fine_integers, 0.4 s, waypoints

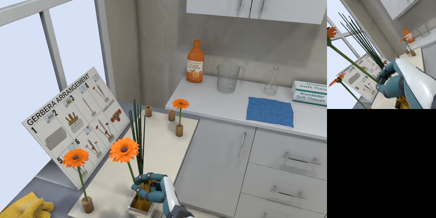R 589 -373 173, 94 -28 -18, -25 -95 21, 1, tips 15 38 124, 23 54 125, 6 55 125, -10 43 56, -22 42 51. Base. Camera 476 103 759, 7 -82 -57, -100 -8 0
58897,-37254,17270,21881,-837,17723,135,1498,3843,12427,2316,5448,12505,600,5508,12532,-995,4252,5598,-2182,4180,5100,0,0,0

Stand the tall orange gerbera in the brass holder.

58867,-37477,16237,21877,-833,17727,0,1629,4948,12053,2208,4904,12297,543,4909,12246,-1007,4279,5587,-2144,4180,5093,8,11,0
